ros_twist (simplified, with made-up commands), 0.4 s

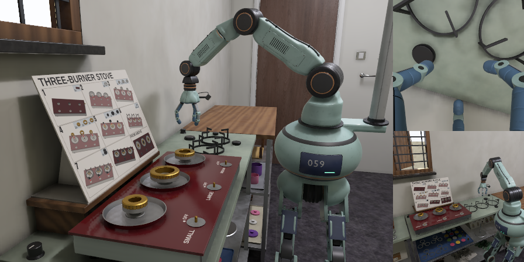R -182 -573 116, 0 0 -100, 99 -15 0, 83, tips 0 -50 147, 43 25 147, -43 25 147. Base. Camera 1238 -171 408, -94 -25 -23, -25 97 0

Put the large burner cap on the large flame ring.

twist: {linear: {x: -0.192, y: -0.043, z: -0.081}, angular: {x: 0.02, y: -0.02, z: 0.11}}
gripper: {position: 0.084}
thumb: {thumb_x: 0.000, thumb_y: 0.000, thumb_z: 0.000}
index: {index_x: 0.000, index_y: 0.000, index_z: 0.000}
middle: {middle_x: 0.000, middle_y: 0.000, middle_z: 0.000}
cmd_vel: {linear: {x: 0.000, y: 0.000}, angular: {z: 0.000}}
